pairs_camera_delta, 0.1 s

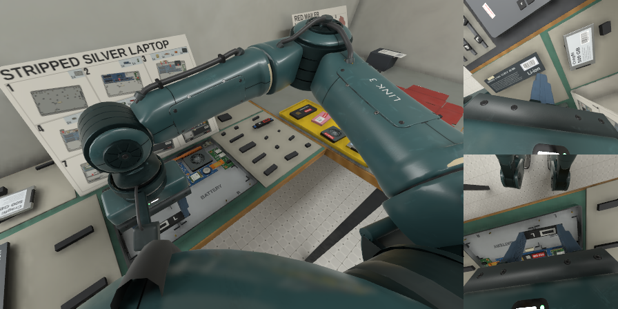R -124 126 349, 1 70 72, -81 43 -41, 63. L -462 122 288, 0 70 71, 4 -71 70, 0. Base. Head -20 46. Camera 402, 0 -70 -72

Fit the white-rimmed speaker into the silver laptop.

R: position x=-18 y=+27 z=-11 rotation rx=+0.0 ry=-1.2 rz=-0.6 grip=-11 | L: position x=+0 y=+0 z=+0 grip=+1 | base forward=+0 left=+0 turn_left=+0.0
